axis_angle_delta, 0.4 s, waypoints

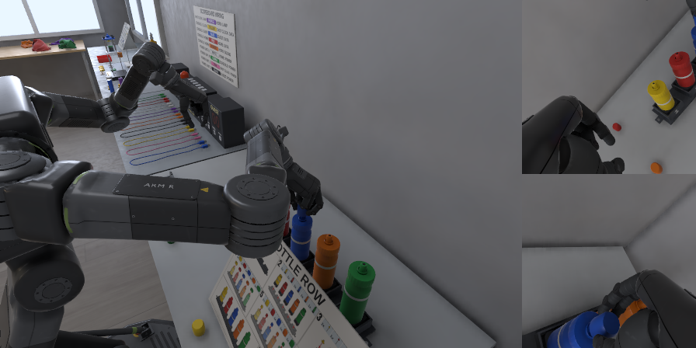R 537 -273 220, 0 -1 -100, 51 -86 1, 21, tips 15 27 124, 24 63 125, 6 64 125, -10 42 56, -22 42 51. L 451 118 351, 0 0 -100, -91 42 0, 8, tips 15 -30 125, 15 -63 126, 6 -43 75, -10 -40 66, -22 -39 59. Base. Camera 82 -684 732, 51 66 -56, 79 -62 -1

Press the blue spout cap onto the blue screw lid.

right position: 0.0 0.0 -2.0; gripper: 0.6; thumb: 0.4 2.7 -1.0; index: -0.2 -1.4 -0.4; middle: 0.0 -1.3 -0.6; ring: 0.0 0.0 0.0; little: 0.0 0.0 0.0
left thumb: 0.0 0.0 0.0; index: 0.1 0.0 0.0; middle: 0.0 0.0 -0.1; ring: 0.0 0.0 0.0; little: 0.0 0.0 0.0
base: 0.0 0.0 0.0
